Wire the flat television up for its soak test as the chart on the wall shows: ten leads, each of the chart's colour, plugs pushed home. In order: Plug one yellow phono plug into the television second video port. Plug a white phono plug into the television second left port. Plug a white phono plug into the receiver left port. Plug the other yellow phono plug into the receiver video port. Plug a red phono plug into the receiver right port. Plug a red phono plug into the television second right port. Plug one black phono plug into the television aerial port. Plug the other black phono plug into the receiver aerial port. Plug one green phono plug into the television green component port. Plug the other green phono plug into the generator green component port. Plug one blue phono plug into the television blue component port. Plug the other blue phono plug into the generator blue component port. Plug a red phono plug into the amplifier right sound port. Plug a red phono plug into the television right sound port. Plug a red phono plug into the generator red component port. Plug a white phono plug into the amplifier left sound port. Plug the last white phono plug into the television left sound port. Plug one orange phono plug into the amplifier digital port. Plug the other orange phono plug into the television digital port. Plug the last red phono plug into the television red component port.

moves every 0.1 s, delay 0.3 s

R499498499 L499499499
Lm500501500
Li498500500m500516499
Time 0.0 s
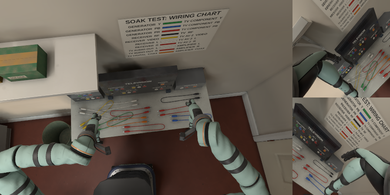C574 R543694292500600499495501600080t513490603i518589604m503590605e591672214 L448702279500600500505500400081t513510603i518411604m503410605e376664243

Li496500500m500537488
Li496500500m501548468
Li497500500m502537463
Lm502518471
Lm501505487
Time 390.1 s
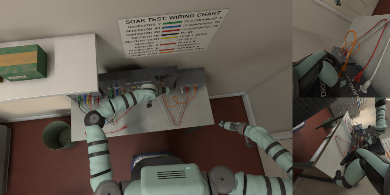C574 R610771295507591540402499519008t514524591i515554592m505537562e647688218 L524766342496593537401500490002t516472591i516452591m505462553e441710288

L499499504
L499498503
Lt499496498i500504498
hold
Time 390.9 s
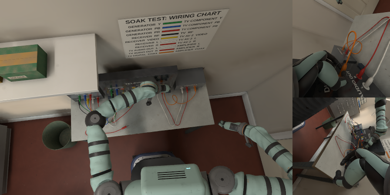C574 R610771295507591540402499519008t514524591i515554592m505537562e647688218 L523765345496593537401500490002t517472591i515452591m505462554e442710288

L500499495t499492496i501507496
L501498493t499493497
L501498493t500496498i501504498
L500498494t500497499
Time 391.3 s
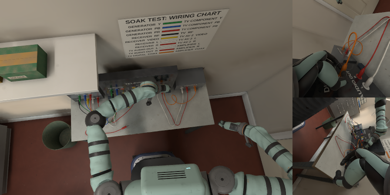C574 R610771295507591540402499519008t514524591i515554592m505537562e647688218 L523766345496593537401500490002t516472591i515452591m506462553e442710288

Lm500500501
L499499498
hold
hold
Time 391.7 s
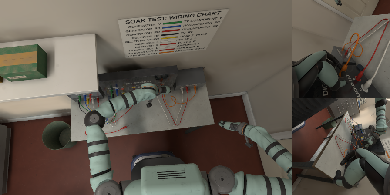C574 R610771295507591540402499519008t514524591i515554592m505537562e647688218 L524765343496593537401500490002t515472591i516452591m506462553e441710288

L500499501
L500499503
L500498504
L499498504
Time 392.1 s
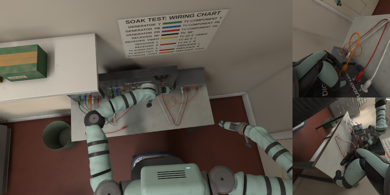C574 R610771295507591540402499519008t514524591i515554592m505537562e647688218 L524766343496593537401500490002t515472591i516452591m505462554e441710288

L498498504
L498498504
hold
L499499500
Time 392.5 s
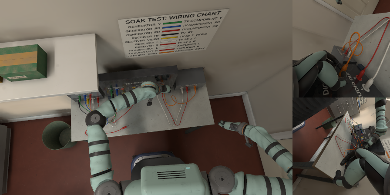C574 R610771295507591540402499519008t514524591i515554592m505537562e647688218 L524766345496593537401500490002t515472591i516452591m505462554e442711288

Lt499495498
Lt499494497i501505497
Lt499493497i501506497m500500499
L499498500t499490495i501508495
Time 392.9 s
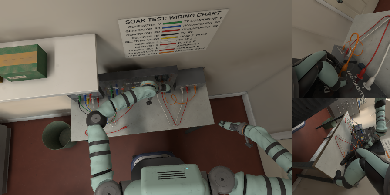C574 R610771295507591540402499519008t514524591i515554592m505537562e647688218 L524766346496593537401500490002t516472591i516452591m505462554e443711288

L498497501t501484491i503514491m500500501
L497497501500501501500t502478486i504519486m500500501
L497497502501501501500m499500500
R499498499 L497498503501501500500t502478485i505520485m500500499
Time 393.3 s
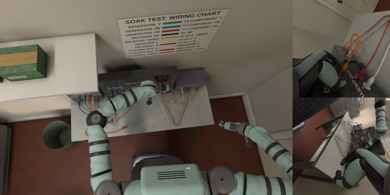C574 R610771295507591540402499519008t514524591i515554592m505537562e647688218 L524766346496593537401500490002t516472591i516452591m506462553e443711288

hold
L498499502501501500500
L497498502
L497498503501501500500
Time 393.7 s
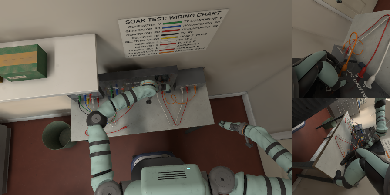C574 R610771295507591540402499519008t514524591i515554592m505537562e647688218 L523765347496593538400500491002t516471591i516452591m505462553e443711288

L497499504
L496499505501501500500
L496499506
L496500507501500500500
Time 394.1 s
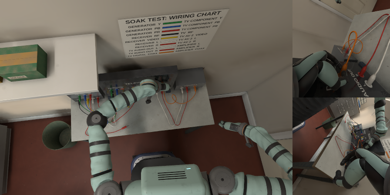C574 R610771295507591540402499519008t514524591i515554592m505537562e647688218 L523765347497592539400499493001t517471591i515452591m505462553e443712288

L496500508501500500500
L496500508501501500500
L496500505
hold
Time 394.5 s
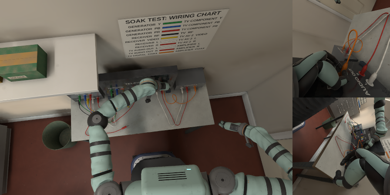C574 R610771295507591540402499519008t514524591i515554592m505537562e647688218 L523765348497592540400499495001t519471591i515452591m505462553e444713288

Lt497479485
hold
Lt498484490i503515490
L496500501t499495498i501505498
L497500499t500501500i500499500e500496500
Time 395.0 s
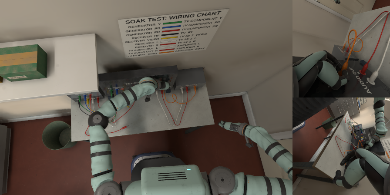C574 R610771295507591540402499519008t514524591i515554592m505537562e647688218 L523765349498592540400499496001t519471591i515452591m505462553e444714288

L497500498t500502500
L498498498t500503500i499498500
L499490496t500503500i499498500
L499482491t500504500i499497500
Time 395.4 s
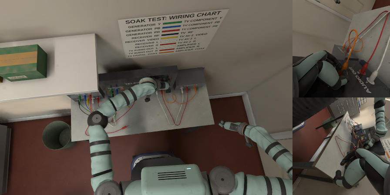C574 R610771295507591540402499519008t514524591i515554592m505537562e647688219 L523765349498591540400499495002t519471591i515451591m505462553e444713288

L498481481500503500500t499503500i500497500m500501502
L495485474500508500500t498502500m500500505
L488493476500513500500t497501500m500500505
L481500480500516500500t497500500m500500505
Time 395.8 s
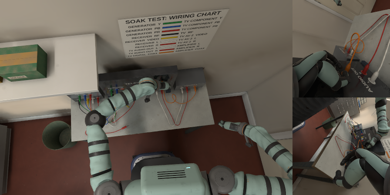C574 R610771295507591540402499519008t514524591i515554592m505537562e647688218 L522760347498591541400499496007t519475591i515448591m505462553e442709288

L474508478499517500500t497500500m500500504
L469515473499517500500m500501504
L466519471499517499500
L464521470499516499500e468518480
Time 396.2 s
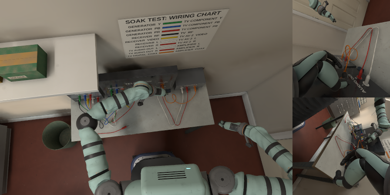C574 R610771295507591540402499519008t514524591i515554592m505537562e647688218 L517759337506591541401499516008t516476591i515446591m505463559e433710285

L463521468500515500500
L463518468499515500500
L461514467499516500500
L460510466499516501500
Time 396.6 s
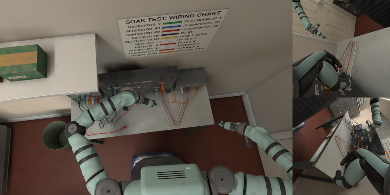C574 R610771295507591540402499519008t514524591i515554592m505537562e647688218 L502768325516591538408500539008t515476591i515446591m505464562e418718278

L461506466499517501500
L461506467499518500500
L464511470499518500500e483499478
L468517473499518500500
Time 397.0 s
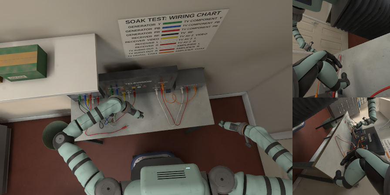C574 R610771295507591540402499519008t514524591i515554592m505537562e647688218 L485773310524591533420499560008t515476591i515446591m505464562e405722266

L473523477499517500500
L478527481499515500500
L484525486499512500500
L490519491500509501500
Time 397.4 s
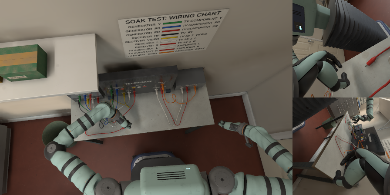C574 R610771295507591540402499519008t514524591i515554592m505537562e648688218 L469781296533591525441500581008t515476591i515446591m505464562e396723254

L495510495500505501500
hold
hold
L500500499
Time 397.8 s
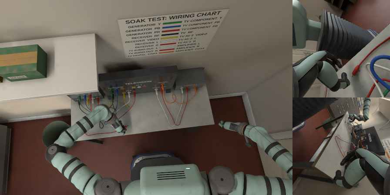C574 R610771295507591540402500519008t514524591i515554592m505537562e648688218 L464790292536591520452500588008t515476591i515446591m505464562e396727253

L501507499500501500500
L501515499
L501519500501501500500
L501519499501501500500
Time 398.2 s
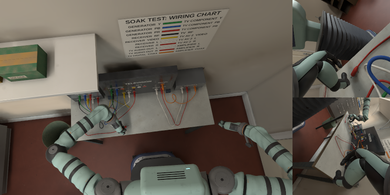C574 R610771295507591540402500519008t514524591i515554592m505537562e648688218 L464791292536591519453500588008t515476591i515446591m505464562e396727253

L500516499
L499513499
L500507499
hold
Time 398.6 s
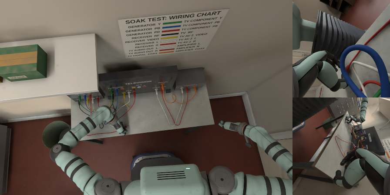C574 R610771295507591540402500519008t514524591i515554592m505537562e648688218 L465799292536591518455500589008t515476591i515446591m505464562e398733254

Lt500495500i500504501
hold
hold
Li500504501
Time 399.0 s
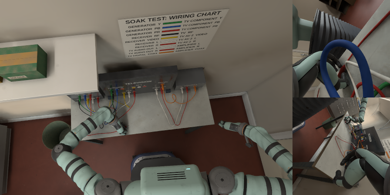C574 R610771295507591540402499519008t514524591i515554592m505537562e648688218 L465802292536591519455500589008t514476590i515446591m505464562e399735254

Lt500504501i500502501
Lt500501499i500502499
Lt501497498i501504498m500500498
Lt501493496i501507496m500500497
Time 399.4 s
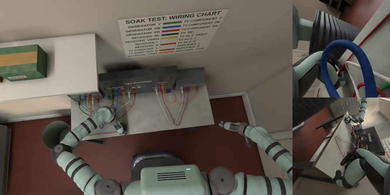C574 R610771295507591540402499519008t514524591i515554592m505537562e648688219 L465802292536591519455500589002t514471590i515449591m505464562e399735254

L499496500t501494497
L499487499t501494498i501507498m500500497
L499481499t501495499i501506499m500500497e496487502
L500480499t500498500i500503500
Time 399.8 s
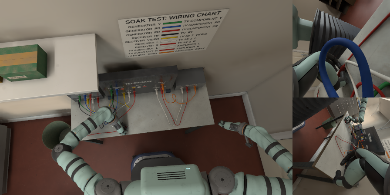C574 R610771295507591540402500519008t514524591i515554592m505537562e648688219 L465802292536591519455500589001t514471589i515451590m506464560e399735254

L500485499i500502499m500500497
hold
hold
Lt501496499i501504498m500499499
